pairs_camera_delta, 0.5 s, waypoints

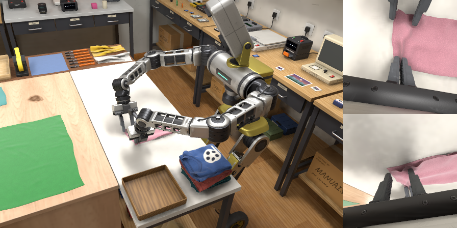R -204 68 1407, 16 98 12, 90 -19 39, 35. L -154 119 1345, -25 50 83, 90 -21 39, 4. Base. Camera 1767, 5 -81 -58

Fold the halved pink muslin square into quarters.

R: position x=+4 y=+1 z=+6 rotation rx=+0.6 ry=+1.2 rz=-1.5 grip=-5 | L: position x=+2 y=+5 z=+5 rotation rx=-0.1 ry=+0.5 rz=-0.6 grip=+2 | base forward=+0 left=+0 turn_left=+0.0
